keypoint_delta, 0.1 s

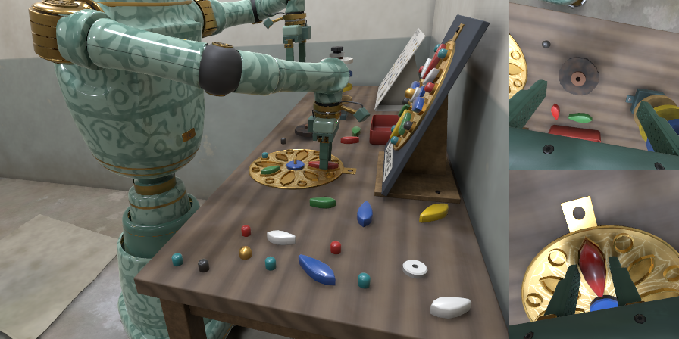R 152 361 832, -4 100 3, -35 1 -94, 36. L 122 167 1165, 1 100 0, 40 0 92, 110. Base. Camera 388, -3 41 91, 100 8 0

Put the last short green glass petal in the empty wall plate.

R498478489502500504500500495 L500500500 B500500500
